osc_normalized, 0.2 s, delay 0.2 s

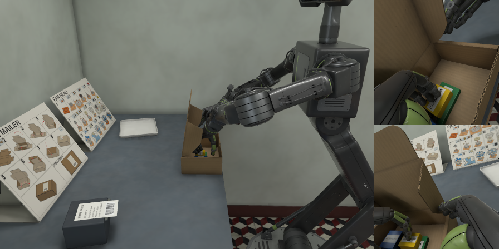R 450 -112 114, 5 85 -53, 100 -2 6, 96, tips 15 -12 123, 20 106 124, 4 106 126, -12 107 122, -28 101 104. L 453 27 53, -13 -13 -98, -84 54 4, 50, tips 15 -14 124, 21 -79 125, 4 -79 125, -13 -80 122, -27 -81 109. Base. Camera 398 1140 605, 11 -93 -36, -99 -11 -2

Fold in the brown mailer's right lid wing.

[0.000, 0.000, 0.000, -0.008, 0.000, -0.001, -0.99, 0.000, 0.000, 0.000, 0.007, -0.001, 0.000, 0.000, 0.000, 0.000, 0.000, 0.000, 0.000, 0.000, 0.000, 0.000, 0.000, 0.000, 0.000, 0.000, 0.000, 0.000, -0.22, 0.000, 0.000, 0.000, 0.000, 0.000, 0.000, -0.003, 0.006, 0.002, 0.000, 0.000, 0.000, 0.000, 0.000, 0.000, 0.000, 0.000, 0.000]
